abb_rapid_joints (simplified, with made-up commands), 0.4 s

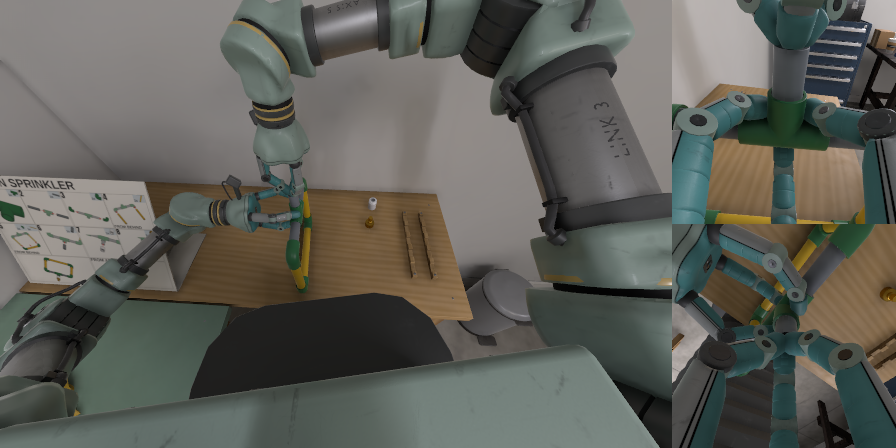R joints 117 6 -105 93 -91 92 -37, 448 46 274, 1 1 -100, 2 -100 -1, 0, tips 0 -5 145, 5 4 146, -5 3 146. L joints 38 42 -46 100 -61 63 -151, 448 46 202, -7 -100 -3, -83 3 56, 29, tips 0 23 146, 20 -8 146, -20 -12 146. Torso joints 376. Base. Head -7 53. Camera 99 -7 603, 60 -7 -80, -12 -99 0
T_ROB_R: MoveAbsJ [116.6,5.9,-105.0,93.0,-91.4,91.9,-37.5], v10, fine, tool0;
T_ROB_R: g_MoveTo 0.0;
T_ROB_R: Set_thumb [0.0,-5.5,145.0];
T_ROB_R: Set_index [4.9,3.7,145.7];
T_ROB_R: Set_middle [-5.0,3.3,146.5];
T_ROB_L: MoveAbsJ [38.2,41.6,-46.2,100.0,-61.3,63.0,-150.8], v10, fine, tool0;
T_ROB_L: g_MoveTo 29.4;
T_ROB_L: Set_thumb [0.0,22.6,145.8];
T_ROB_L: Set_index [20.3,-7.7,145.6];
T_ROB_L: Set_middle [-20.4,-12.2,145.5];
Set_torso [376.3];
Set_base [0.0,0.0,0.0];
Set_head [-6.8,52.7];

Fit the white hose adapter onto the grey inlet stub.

T_ROB_R: MoveAbsJ [116.3,10.3,-107.2,92.2,-91.8,92.3,-47.8], v80, fine, tool0;
T_ROB_R: g_MoveTo 47.7;
T_ROB_R: Set_thumb [0.0,-31.4,146.4];
T_ROB_R: Set_index [27.4,16.2,146.9];
T_ROB_R: Set_middle [-27.6,15.9,146.6];
T_ROB_L: MoveAbsJ [38.3,41.6,-46.4,100.1,-61.4,62.8,-150.5], v10, fine, tool0;
T_ROB_L: g_MoveTo 14.5;
T_ROB_L: Set_thumb [0.0,-10.4,125.8];
T_ROB_L: Set_index [-20.8,12.1,111.7];
T_ROB_L: Set_middle [19.6,12.2,111.0];
Set_head [-6.9,52.7];
